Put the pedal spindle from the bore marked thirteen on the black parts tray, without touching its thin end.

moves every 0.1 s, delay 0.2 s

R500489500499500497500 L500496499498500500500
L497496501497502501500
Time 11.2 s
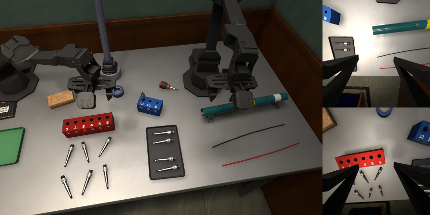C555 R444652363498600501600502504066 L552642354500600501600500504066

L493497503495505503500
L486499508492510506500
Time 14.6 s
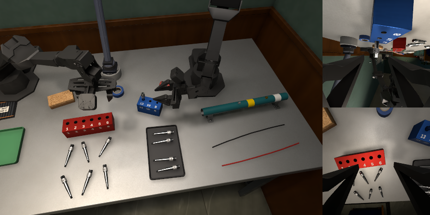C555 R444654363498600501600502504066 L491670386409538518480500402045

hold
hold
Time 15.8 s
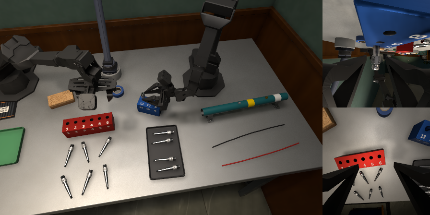C555 R444654363498600501600502504066 L479675388409538519479499402036

hold
L496496496498500501464
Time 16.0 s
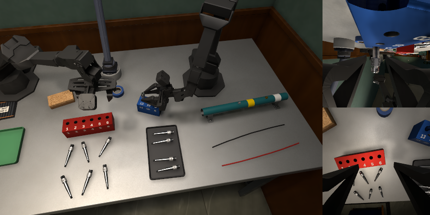C555 R444654363498600501600502504066 L478676388409538519479499402036

hold
hold
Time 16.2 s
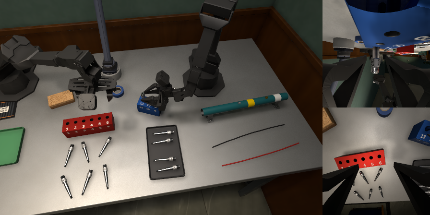C555 R444654363498600501600502504066 L478676388409538519479499402034

hold
hold
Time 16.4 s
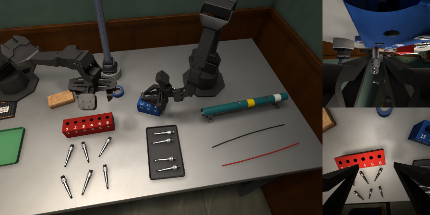C555 R444654363498600501600502504066 L478676388409538519479499402017

hold
hold
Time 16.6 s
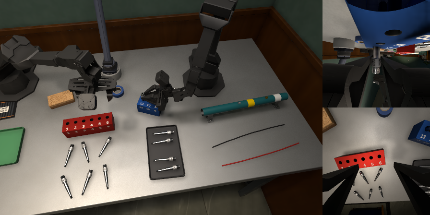C555 R444654363498600501600502504066 L478676388409538519479499402016

hold
L498490496
L498483496497500502500
L498471496
L498461496
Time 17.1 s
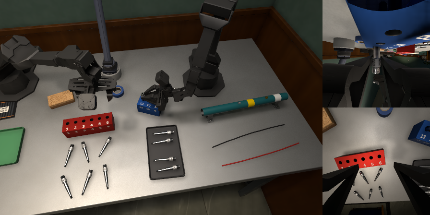C555 R444654363498600501600502504066 L478675388410538519479499402016

L498455495
L498453494496500500500
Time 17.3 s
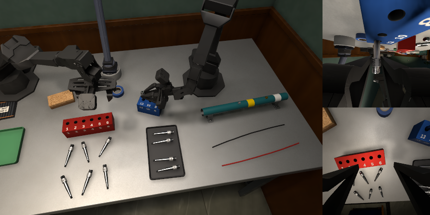C555 R444654363498600501600502504066 L478670388409538519479499402016

L501460488496499493500
L504470481495498485500
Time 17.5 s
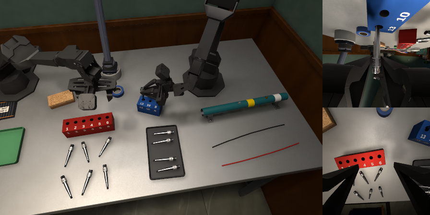C555 R444654363498600501600502504066 L478664388410538519479500402016

L506480475494497480500
L507487471493497478500
